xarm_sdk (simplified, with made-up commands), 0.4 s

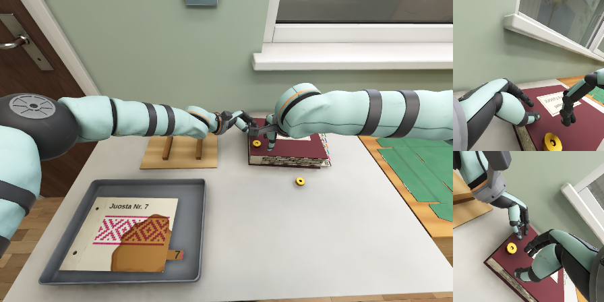R 582 -134 96, 0 0 -100, 100 -8 0, 35, tips 12 15 105, 17 63 105, 3 63 105. L 657 -112 72, -21 -84 -50, -97 25 0, 6, tips 13 -26 105, 13 -52 106, 5 -37 62. Base. Head -2 31. Camera 248 -3 454, 64 -3 -77, -3 -100 1
right.set_servo_cartesian([582.1, -133.9, 96.5, -180.0, -0.2, 85.7])
right.set_gripper_position(368)
right.move_thumb(12.2, 15.4, 104.7)
right.move_index(17.5, 63.0, 105.3)
right.move_middle(3.2, 62.7, 105.3)
left.set_servo_cartesian([657.2, -111.6, 72.1, -179.5, -59.7, -104.7])
left.set_gripper_position(66)
left.move_thumb(12.5, -25.7, 104.7)
left.move_index(12.8, -52.4, 105.9)
left.move_middle(4.9, -36.8, 61.6)
base.move(0.0, 0.0, 0.0)
head.move(-1.7, 31.4)

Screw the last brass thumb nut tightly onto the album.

right.set_servo_cartesian([551.3, -172.8, 96.2, -180.1, -0.3, 105.0])
right.set_gripper_position(369)
right.move_thumb(12.3, 15.5, 104.7)
right.move_index(17.5, 62.7, 105.2)
right.move_middle(3.2, 62.6, 105.4)
left.set_servo_cartesian([647.7, -111.7, 70.8, -180.2, -59.9, -96.0])
left.move_thumb(12.4, -25.8, 104.8)
left.move_index(13.1, -52.3, 105.6)
left.move_middle(4.7, -36.9, 61.8)
base.move(0.0, -0.1, 0.0)
